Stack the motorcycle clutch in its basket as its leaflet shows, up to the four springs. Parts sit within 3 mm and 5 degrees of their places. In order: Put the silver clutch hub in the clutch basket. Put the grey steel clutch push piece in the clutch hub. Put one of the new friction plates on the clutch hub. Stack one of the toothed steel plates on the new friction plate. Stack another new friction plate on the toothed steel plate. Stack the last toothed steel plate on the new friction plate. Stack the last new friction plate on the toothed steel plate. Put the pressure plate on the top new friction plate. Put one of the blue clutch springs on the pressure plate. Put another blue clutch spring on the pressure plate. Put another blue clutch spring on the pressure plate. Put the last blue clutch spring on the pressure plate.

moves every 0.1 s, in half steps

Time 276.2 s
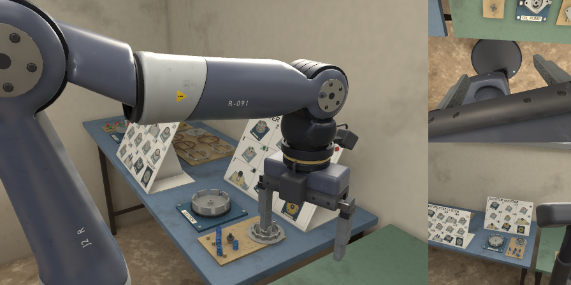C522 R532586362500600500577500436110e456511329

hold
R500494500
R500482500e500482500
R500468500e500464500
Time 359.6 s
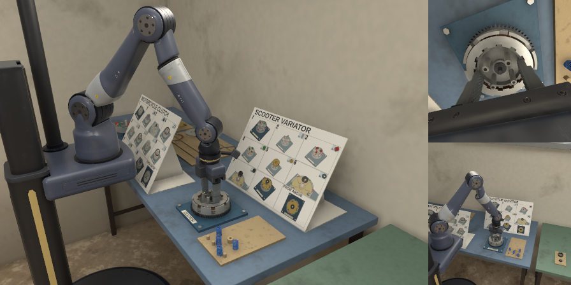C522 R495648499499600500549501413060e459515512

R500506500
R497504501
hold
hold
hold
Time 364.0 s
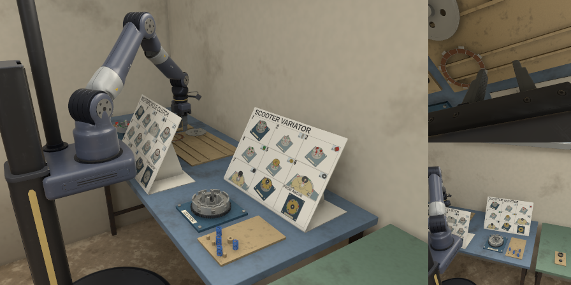C522 R460639647500600500552500414046e431521594

R445510581
R452522569
R464534553
R479534532
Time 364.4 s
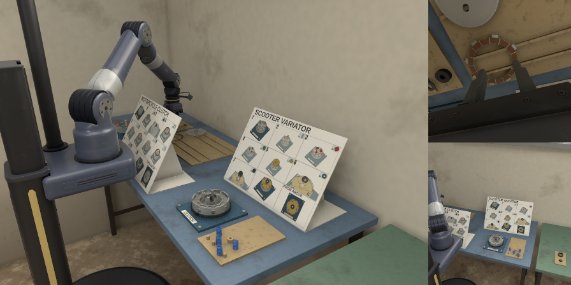C522 R449644662500600500552500414046e426529604

R490528513
R497516501501498498500
R499508497
hold
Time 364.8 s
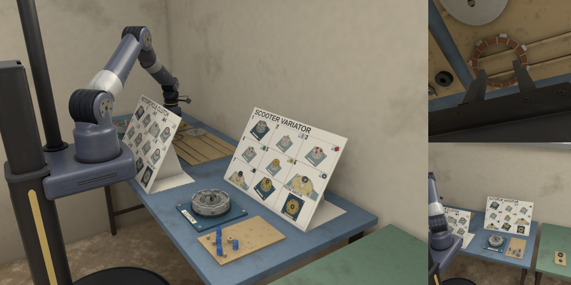C522 R448649664501600500552500415046e426533606

hold
hold
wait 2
R500498496
hold
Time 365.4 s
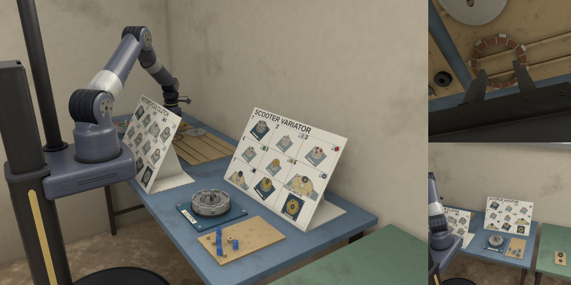C522 R448649664501600500552500415046e426533606

hold
hold
R497508498
R492518498501502503500
R492526498
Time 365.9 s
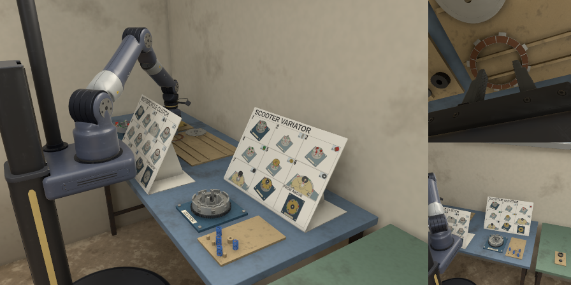C522 R447652664499600500552500414046e426534607

R494530499502500501500
R497526498
R499516497
R499506497
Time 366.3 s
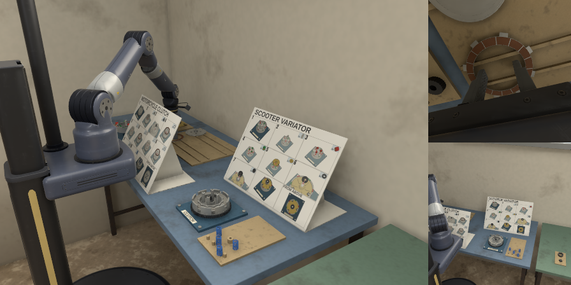C522 R447657664499600500552501415046e427537608

R499504497500500500523
hold
hold
hold
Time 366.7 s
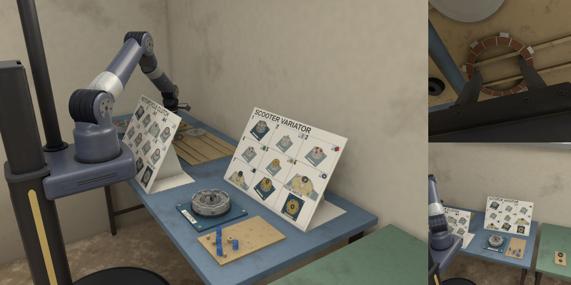C522 R447657664499600500552501415064e427538609

hold
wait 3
R499482497
R499466497
R503444490
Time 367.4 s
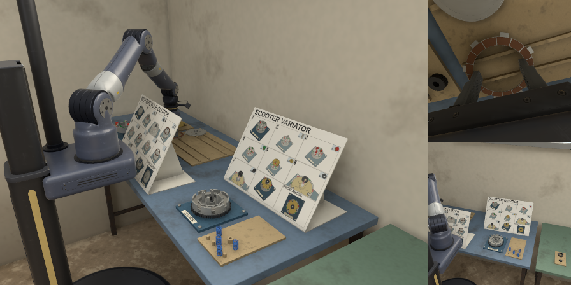C522 R447652664499600500552501415065e426535608

R510428478
R525428454
R537438434
R544456417
